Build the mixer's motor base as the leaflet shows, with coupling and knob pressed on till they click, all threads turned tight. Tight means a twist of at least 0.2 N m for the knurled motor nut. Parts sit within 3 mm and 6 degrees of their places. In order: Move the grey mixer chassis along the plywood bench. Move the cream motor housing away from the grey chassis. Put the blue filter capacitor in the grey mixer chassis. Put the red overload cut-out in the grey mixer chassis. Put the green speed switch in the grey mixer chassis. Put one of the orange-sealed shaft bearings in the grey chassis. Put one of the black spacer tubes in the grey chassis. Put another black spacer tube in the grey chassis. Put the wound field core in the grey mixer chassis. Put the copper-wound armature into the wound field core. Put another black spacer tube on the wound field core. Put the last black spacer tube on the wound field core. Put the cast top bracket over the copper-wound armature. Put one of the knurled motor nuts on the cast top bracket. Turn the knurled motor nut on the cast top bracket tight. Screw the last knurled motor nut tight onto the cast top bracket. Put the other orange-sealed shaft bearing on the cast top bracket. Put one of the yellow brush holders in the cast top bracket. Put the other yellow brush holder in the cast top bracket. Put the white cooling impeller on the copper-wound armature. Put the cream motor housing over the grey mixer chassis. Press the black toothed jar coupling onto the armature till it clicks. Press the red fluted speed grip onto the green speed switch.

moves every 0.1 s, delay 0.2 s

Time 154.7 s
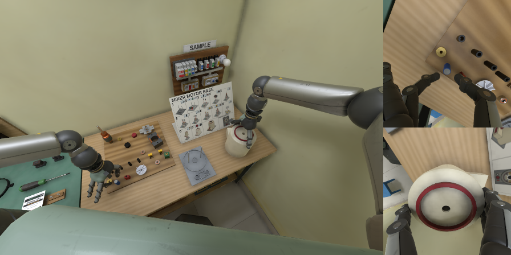C551 R567652360504600500488500599126t500419642i523573647m500576645r477573647e601552302 L400671304499600498551502586028t500523645i523397629m500478646r477399631e354557265 E507551

R501500499
R501502499t500526508i500485505m500489504r500484505
Rt500509504i500495502m500496502r500495502
Rt500500501i500501500m500501500r500501500
Rt500500501
Rt500501501i500501500m500501500
Rt500501500r500500499
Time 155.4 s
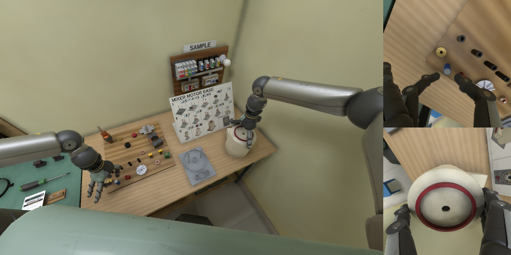C551 R567652360504600500488500599126t500417641i523574646m500577644r477574647e601553302 L400671304499600498551502586028t500523645i523397629m500478646r477399631e355557265 E507551

Rt500499499i500502499m500502499r500502498
Rt500497497i500506496m500506496r500507495
Rt500495496i500510493m500508495r500511493
Rt500494495i500511492m500508494r500512492
Ri500509494m500506496
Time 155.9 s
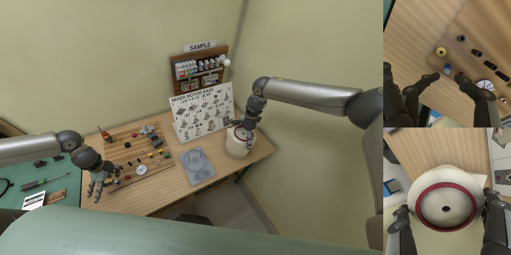C551 R567652360504600501488500599126t500415640i523577645m500581643r477577644e601553302 L400671304499600498552502586028t500523645i523397629m500478646r477399631e355557265 E507551

Ri500505497
R501498498m500501499r500502499
R501493499
R501487499e497488501
R500481499e497482501
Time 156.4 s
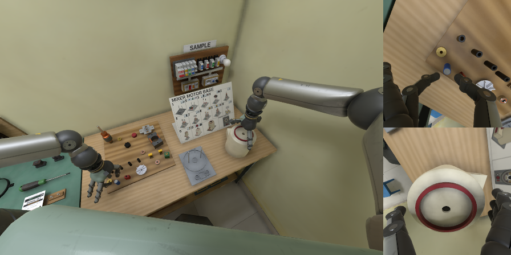C551 R567652360504600501488499599126t500410635i523589637m500589637r477589637e601553302 L400671304499600498551502586028t500523645i523397629m500478646r477399631e355557265 E507551

R500477499e498483500
R501478498e498487500
R501482499e499487499
R501488499e496489501
R501493499e496491501
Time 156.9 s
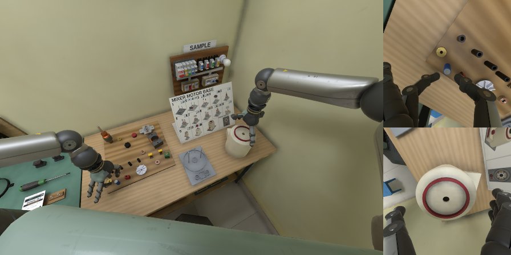C551 R567643360504600501488499599126t500409635i523589637m500589637r477589637e601545301 L400671304499600498551502586028t500523645i523397629m500478646r477399631e355557265 E507551

R501496499
hold
hold
hold
R500500497500498500500t500503502i500496503m500497502r500497502
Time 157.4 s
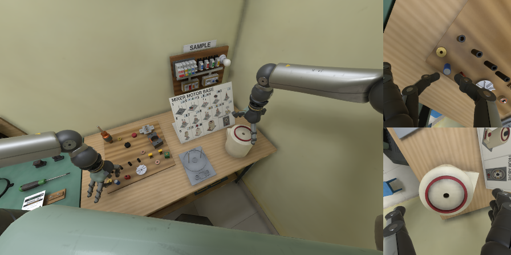C551 R567639360504600501488499599126t500409635i523589637m500589637r477589637e601541301 L400671304499600498551502586028t500523645i523397629m500478646r477399631e355557265 E507551

R500500494500494501500t500506505i500492505m500493505r500493505
R499501491501489502500t500509507i500489507m500490507r500490507 L501498499500500501500
R499502488501485503500t500511507i500489507m500489507r500489507
R499502486501483504500t500508505i500495503m500495503r500493504
R499502486501482503500t500507504i500495503m500495503r500495503
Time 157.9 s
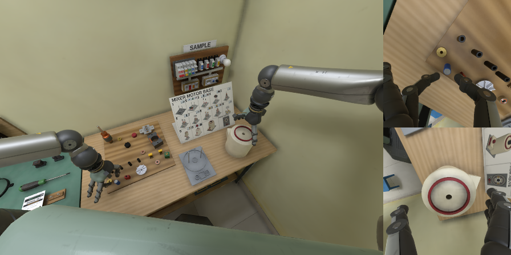C551 R566640358502600502476498597126t500415640i523581643m500581642r477582642e603540299 L400671304499600498551503586028t500523645i523397629m500478646r477399631e355557265 E507551

R498502486501482503500m500496502r500496502
R498502485501482503500t500503501i500497501m500498501r500498501e510497492
R498502486502482503500t500515505i500491503m500492503r500492503e511498491
R498503486502482503500t500501500i500499500m500499500r500499500e509498492
R498503486502482503500t500509503i500496502m500494502r500495502
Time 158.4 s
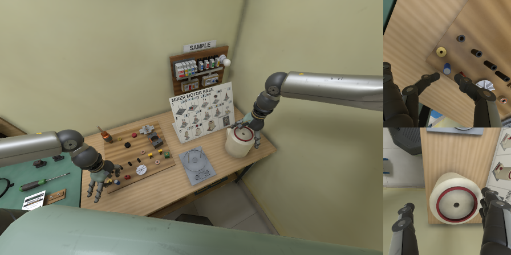C551 R565641351496600504446494584126t500424645i523574647m500575646r477575646e610540295 L400671304499600498551503586028t500523645i523397629m500478646r477399631e355557266 E507551

R498501486503482503500t500495498i500504499m500503499r500502499
R499502485503482503500i500503499
R499502486503483503500m500503499r500503499
R498503486503482503500
R498503486503482502500
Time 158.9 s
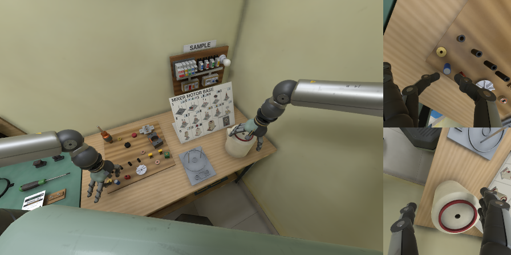C551 R564643344489599506421487560126t500426645i523573647m500573647r477573647e616539289 L400671304499600498551503586028t500523645i523397629m500478646r477399631e355557266 E507551

R498502486504483502500
R498502486504483502500
R498502486504482502500e508499491
R498502487504482502500e508498491
R498502486505482502500
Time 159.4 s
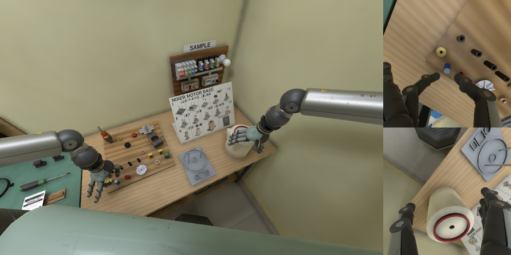C551 R562644337483598508406481530126t500425645i523574647m500574647r477574646e621540283 L400671304499600498551503586028t500523645i523397629m500478646r477399631e355557266 E507551

R498503485505483502500e511509488
R498502486505483502500e512512487
R499502486505483502500 Le501503499
R498502486505483502500
R498502486506483502500 L500499499
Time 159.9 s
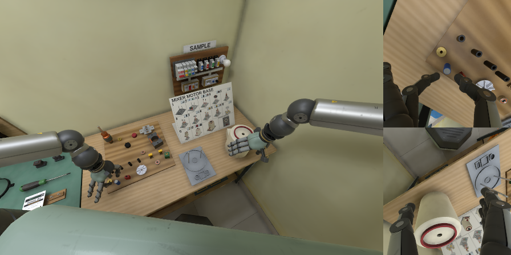C551 R561646330476597511403477495126t500425645i523574647m500574647r477574646e626543277 L400671304499600498551503586028t500523645i523397629m500478646r477399631e355557266 E507551

R498502487506483502500
R498503487506483501500e507511489
R498503486506483501500
R498502485507483501500
R498502486507483501500
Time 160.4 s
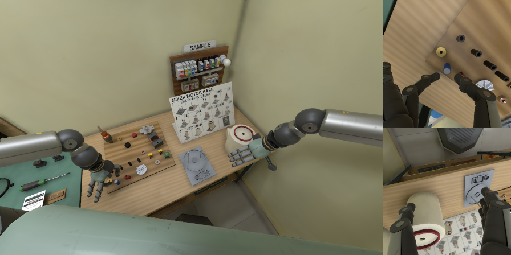C551 R559648323470595512411477462126t500425645i523574647m500574647r477574646e631547270 L400671305499600498551503586028t500523645i523397629m500478646r477399631e355558266 E507551

R498502486507483502500
R498503486507484502500
R498503487508484501500
R499504489508483501500
R499505490508483501500e504510489
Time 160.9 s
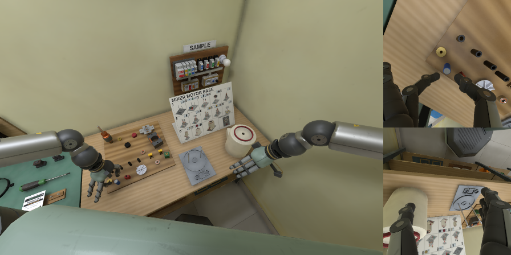C551 R558649316463592514428482433126t500425645i523574647m500574647r477574646e635550262 L400671305499600498551503586028t500523645i523397629m500478646r477399631e355558266 E507551

R499507491508484500500e503511490
R499507493508485501500
R499507494507487501500
R500507496506489500500
R501506497505491500500
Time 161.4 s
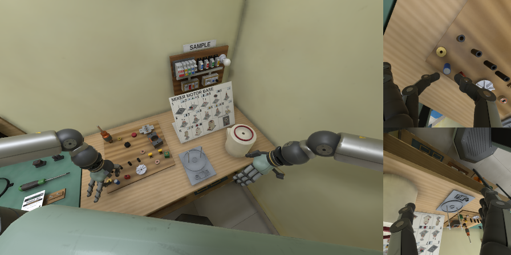C551 R557652312458589516452493413126t500425645i523574647m500574647r477574646e638554256 L400670305499600498552503586028t500523645i523397629m500478646r477399631e354558265 E507551

R500504498504493501500
R500504498503496500500
R500504499
R500503499
hold
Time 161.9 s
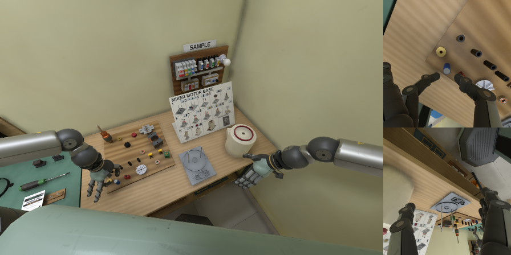C551 R557655312456588517464500407126t500425645i523574647m500574647r477574646e638555254 L400670305499600498551503586028t500523645i523397629m500478646r477399631e354558265 E507551

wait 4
L500500499
hold
hold
hold
L500499499
hold
hold
L500506498
L499512497501500500500
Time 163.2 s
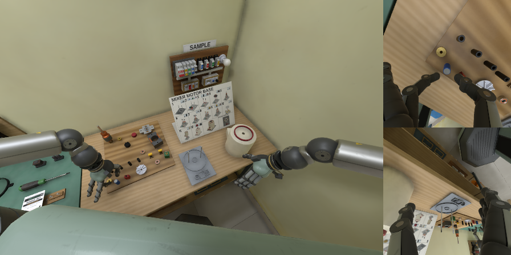C551 R557656312456588517464500407126t500425645i523574647m500574647r477574646e638556255 L400670305499600498551503586028t500523645i523397629m500478646r477399631e354558265 E507551

L499516497
R500499499 L500516498
L500512499
L500507499
hold
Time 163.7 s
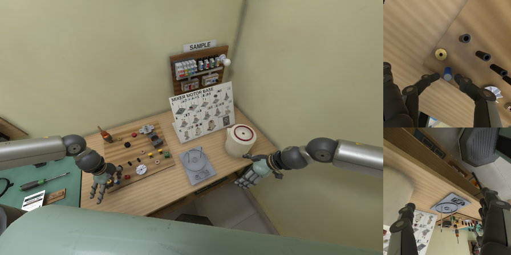C551 R557656312456588517464500407126t500425645i523574647m500574647r477574646e638556255 L400677304498600498551502586028t500523645i523397629m500478646r477399631e355559268 E507551

hold
Lt500499500m500501500r500498498
Lt500496500m500504500
hold
Lt500496500m500504500r500498498
Lt500496500m500504500
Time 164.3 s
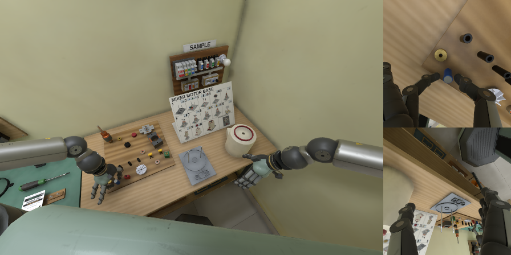C551 R557656312456588517464500407126t500425645i523574647m500574647r477574646e638556255 L399679304499600498551502586026t500522644i523397629m500479646r477399631e355559269 E507551

Lt500496500m500504500
Lt500496500m500504500
Lt500499500m500503499
Lt500493497i500504503m500512495r500500499
Lt500488495i500506505m500520491r500503503
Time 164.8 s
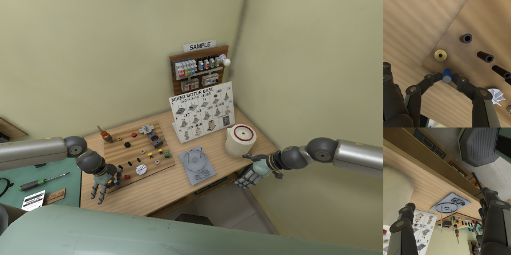C551 R557656312456588517464500407126t500425645i523574647m500574647r477574646e638556255 L399679304499600498551502586016t500518645i523397629m500484647r477400631e355559269 E507551

L500499499t500485494i500506505m500522490r500506505
L500494499t500485494i500506505m500522490r500506504
L501488499i500506505r500506504
L501485499i500507505r500505503
L500485499i500507504r500507504
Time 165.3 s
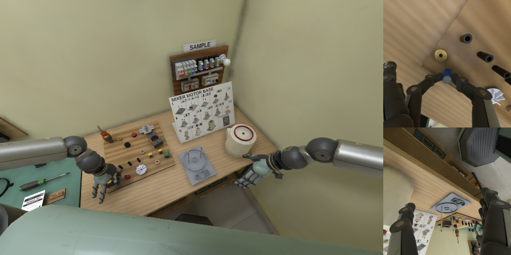C551 R557656312456588517464500407126t500425645i523574647m500574647r477574646e638556255 L399678304499600498551502586013t500516644i523404634m500486646r477406636e355559268 E507551

L500488499i500507504r500507504
L500492499i500507504r500507504
L500496499i500507504r500506503
Li500507504r500505502
hold
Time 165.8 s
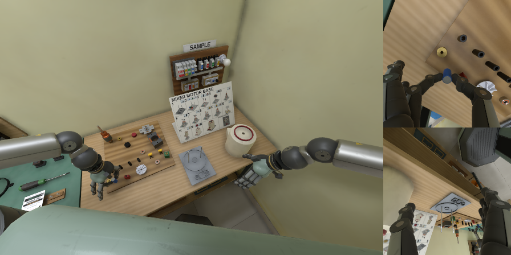C551 R557656312456588517464500407126t500425645i523574647m500574647r477574646e638556255 L400671304499600498552502586013t500516644i523414641m500486646r477416642e354558265 E507551

Li500504501r500503501
L500498499
L502492499
L507486499
L522487501
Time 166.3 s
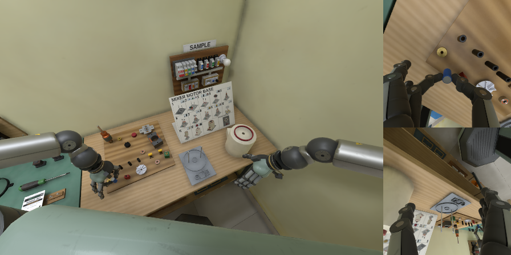C551 R557656312456588517464500407126t500425645i523574647m500574647r477574646e638556255 L400670304499600498551502586013t500516644i523423645m500486646r477422645e354558264 E507551

L539491503500501500500
R501500500500499501500 L549498504500502500500
L552502504
R501499499500500500500 L553504503500501500500e531504557
R500499498 L552504503500501500500
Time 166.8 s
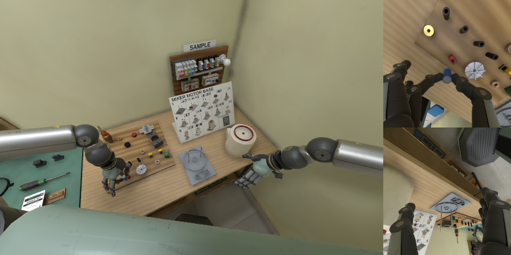C551 R557656312455588517464500407126t500425645i523574647m500574647r477574646e638556255 L417667306499600498553502585013t500516644i523423645m500486646r477422645e358558277 E507551

L552504503500501500500
L552504502500501500500
L552503504501501500500
L552504503501501500500
L552504504500501499500e552509532
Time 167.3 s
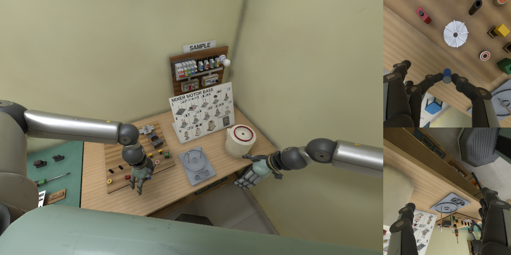C551 R557657311455588517464500407126t500425645i523574647m500574647r477574646e638556255 L446670307498600498554503584013t500516644i523423645m500486646r477422645e379564305 E507551

L552504503500502499500e553507528
L551503503
L551504503500501500500
L549504503500501500500
L548503503e553501511
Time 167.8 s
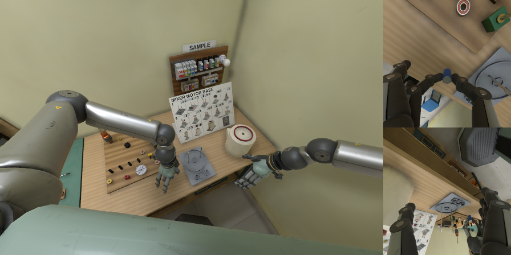C551 R557657311455588517464500407126t500425645i523574647m500574647r477574646e638556255 L474672309498600499556502583013t500516644i523423645m500486646r477422645e407569322 E507551

L542503502501501500500e550493509
L535502502e541495505
L528502502
L521502501500501499500
L514501501
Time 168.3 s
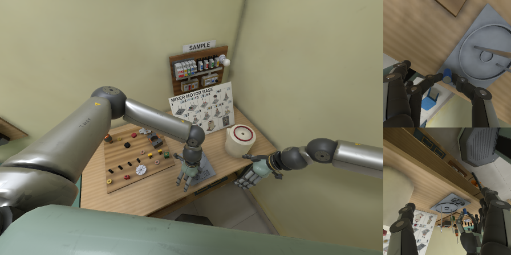C551 R557657311455588517464500407126t500425645i523574647m500574647r477574646e637556255 L497674311497600499558502582013t500516644i523423645m500486646r477422645e434569327 E507551

L507500500
L503499499
hold
hold
hold
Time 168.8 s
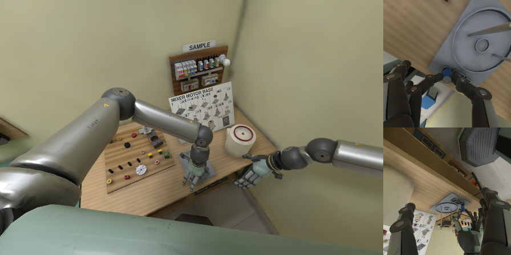C551 R557656311455588517464500407126t500425645i523574647m500574647r477574646e637556255 L503675311498600499558502581013t500516644i523423645m500486646r477422645e441570327 E507551

hold
L498499500
hold
L498499500
L498500499
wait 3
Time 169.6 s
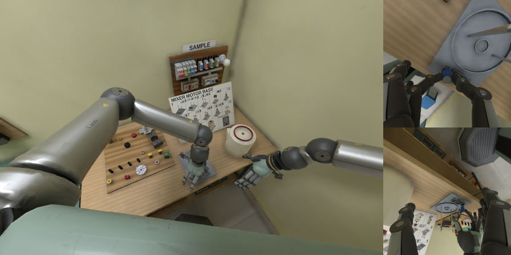C551 R557656311455588517464500407126t500425645i523574647m500574647r477574646e637556255 L503675312498600499558502581013t500516644i523423645m500486646r477422645e440570327 E507551

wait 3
L500501498
L500502497
L500503497499500500500
L500503497
L500504498
L499504499
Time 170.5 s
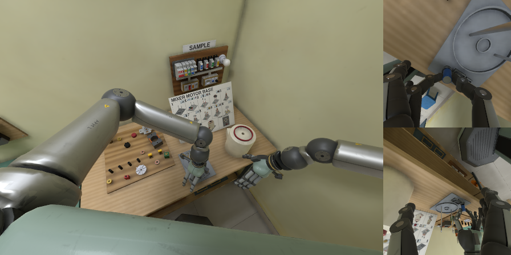C551 R557656311455588517464500407126t500425645i523574647m500574647r477574646e637556255 L503676311498600498558502581013t500516644i523423645m500486646r477422645e441571327 E507551

L499505499
L499505499
L499505499
L499503499
L499501499
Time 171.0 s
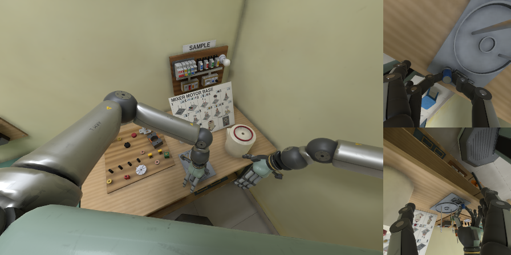C551 R557656311455588517464500407126t500425645i523574647m500574647r477574646e637556255 L503679311498600498558503581013t500516644i523423645m500486646r477422645e441573326 E507551

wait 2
Lt500492497m500511496
Lt500499500m500501500
Lt500501500m500499500
Lt500501500
Lt500501500
Lt500501500i500498499m500499500r500498499
Lt500505500i500495498m500495500r500496498
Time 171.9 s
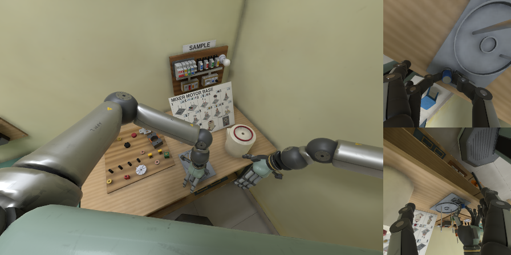C551 R557656311455588517464500407126t500425645i523574647m500574647r477574646e637556255 L503680311498600498558503581016t500518645i523423645m500483646r477422645e441573326 E507551

Lt500507500i500486493m500493500r500488494
Li500485492m500495500r500486492
Lt500503500i500487491r500484490
L498495499500501500500t500502500i500489492r500487491
L498487499500503500500i500491493r500491493
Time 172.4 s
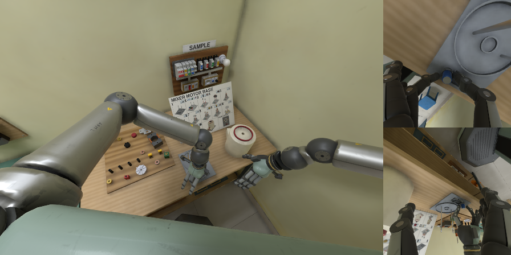C551 R557656311455588517464500407126t500425645i523574647m500574647r477574646e637556255 L503680311498600498558503581029t500524645i523409638m500478646r477410638e441573326 E507551

L490478500500506500500
L477470499500511500500
L462474499500513499500i500498499r500497497
L451487499500512499500
L446498499500512500500m500499500e452490494
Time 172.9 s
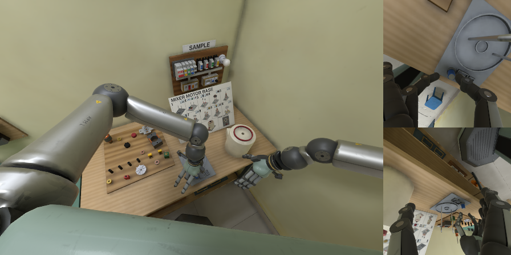C551 R556656311455588517464500407126t500425645i523574647m500574647r477574646e637556254 L497669311498600499568502573030t500525645i523398630m500477646r477400632e436567328 E507551

L445501499500512501500e452490491
L446502499500511501500e450493487
L445502498500511500500i500498498e447494481
L444502498500511500500e446492477
L444502498500511500500
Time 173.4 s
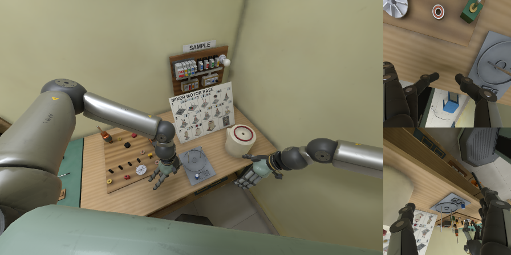C551 R557656311455588517464500407126t500425645i523574647m500574647r477574646e638556254 L468669311498600499582502557031t500525645i523399631m500476646r477400632e410561324 E507551

L445502498499511500500
L445502499499511500500e449499461
L447502499500511500500e452503456
L448502498500511501500
L451502498500511501500
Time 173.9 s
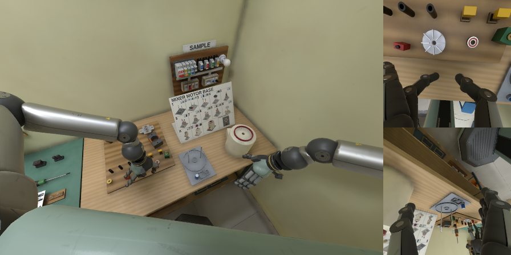C551 R557656311455588517464500407126t500425645i523574647m500574647r477574646e638556254 L439670311499600499592502539031t500525645i523399631m500476646r477400632e380558307 E507551

L457501499500509500500e471502459
L464501499500507500500
L471501499500506501500
L481500499500504501500
L488500499500502500500
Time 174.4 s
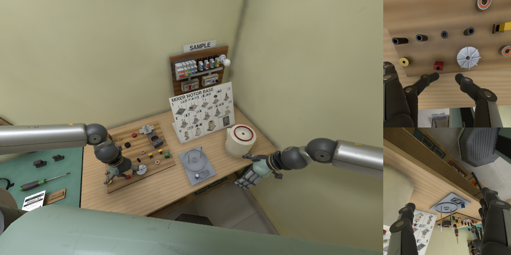C551 R557656312455588517464500407126t500425645i523574647m500574647r477574646e638556255 L415671311498600499597502523031t500525645i523399631m500476646r477400632e362559284 E507551

L493499499
L497499499
hold
hold
hold
hold
